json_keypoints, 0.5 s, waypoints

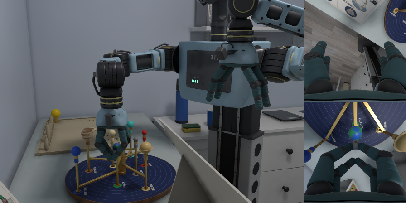R 548 -5 139, 0 0 -100, -67 74 0, 7, tips 18 -11 131, 19 12 131, -19 6 130, -19 -6 130. L 371 263 307, 0 0 -100, 0 -100 0, 112, tips 19 66 131, 19 -66 131, -19 -66 131, -19 66 131. Base. Camera 1007 615 448, -69 -70 -21, -71 70 0
{"right": {"points": [548.0, -5.2, 259.2, 556.7, -15.4, 139.2, 538.6, 4.5, 139.2], "thumb": [18.1, -10.8, 131.2], "index": [18.6, 12.3, 131.2], "middle": [-18.6, 5.5, 130.2], "ring": [-18.6, -6.0, 130.3]}, "left": {"points": [371.6, 263.4, 426.6, 371.3, 197.6, 306.6, 371.3, 329.3, 306.6], "thumb": [18.6, 66.1, 131.0], "index": [18.6, -66.1, 131.1], "middle": [-18.6, -66.1, 131.1], "ring": [-18.6, 66.1, 131.0]}, "base": [0.0, 0.0, 0.000]}

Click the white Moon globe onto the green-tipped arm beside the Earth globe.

{"right": {"points": [548.1, -5.3, 259.3, 561.5, -20.7, 139.3, 533.9, 9.6, 139.3], "thumb": [18.1, -17.6, 131.3], "index": [18.6, 19.1, 131.5], "middle": [-18.6, 16.1, 130.6], "ring": [-18.6, -16.6, 130.6]}, "left": {"points": [371.7, 263.1, 426.6, 371.4, 197.4, 306.5, 371.4, 329.1, 306.7]}, "base": [-0.1, 0.1, 0.000]}
